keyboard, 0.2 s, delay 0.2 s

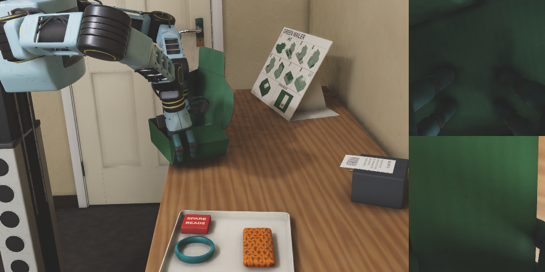R -78 488 1216, 12 99 12, 28 8 -96, 24, tips 19 -16 124, 19 25 129, -19 24 128, -19 -12 126. L -94 512 1371, 1 100 -3, 5 -3 -100, 42, tips 18 29 130, 19 -30 131, -19 -30 132, -19 27 131. Base. Camera 534, -2 34 94, 100 5 0

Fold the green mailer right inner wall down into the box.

R> f5 s1 x15 L> x31 thumb 0 -2 -1 index 0 1 -1 middle 0 1 -1 ring 0 -1 -1
